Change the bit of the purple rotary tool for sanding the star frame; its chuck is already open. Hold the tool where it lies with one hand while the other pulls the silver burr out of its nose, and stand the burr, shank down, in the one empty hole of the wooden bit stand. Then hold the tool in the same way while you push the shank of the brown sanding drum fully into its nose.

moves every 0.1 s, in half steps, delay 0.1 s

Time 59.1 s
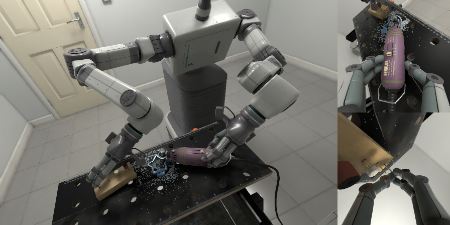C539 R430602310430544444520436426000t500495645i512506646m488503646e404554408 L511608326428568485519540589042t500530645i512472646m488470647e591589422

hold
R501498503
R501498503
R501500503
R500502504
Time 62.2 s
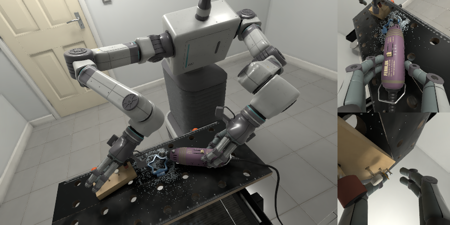C539 R430605310430544443520436426025t500479645i512521647m488521647e404554407 L511608326428568485519540590042t500530645i512472646m488470647e591589422

R500492504
R498490504t500495501
R499488502
R501484503t500498500
R504476505501500503500t500502499
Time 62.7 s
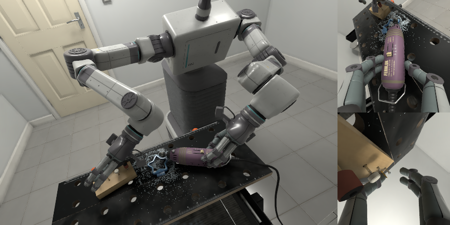C539 R430604310430544444520436426031t500473647i512521647m488521647e404554408 L511608326428568485519540590042t500530645i512472646m488470647e591589422

R507466508t500504499e506496492
R518466514503502504500t500504499e514490487
R529474522508504506500e522482480
R543482526512504508500t500502500e532480469
R550486530512504508500e538476465
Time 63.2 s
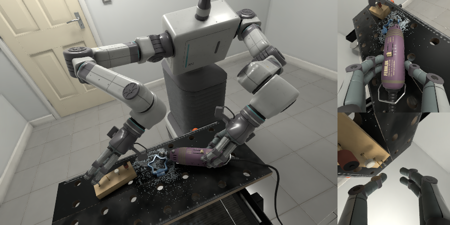C539 R433598313428543446521439424027t500477646i512521647m488521647e406552407 L511608326428568484519540589042t500530645i512472646m488470647e591589422

R549492532510506507500e542470466
R551498533511506505500e547466466
R548502529511504505500e548464468
R543504526509502505500e548462473
R533504524505502503500e543468477
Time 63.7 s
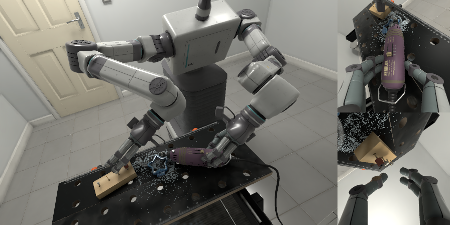C539 R445597320423544453521448417026t500478646i512521647m488521647e415544400 L511608325428568485519540590042t500530645i512472646m488470647e591589422

R524506519504502502500e534480482
R516504513e525488486
Re516494490
hold
hold
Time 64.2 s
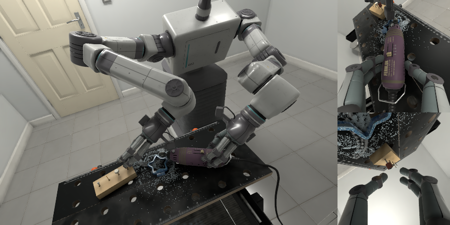C539 R451599324422544455521451416026t500478646i512521647m488521647e421539398 L511608325428568485519540590042t500530645i512472646m488470647e591589422

hold
hold
hold
hold
hold
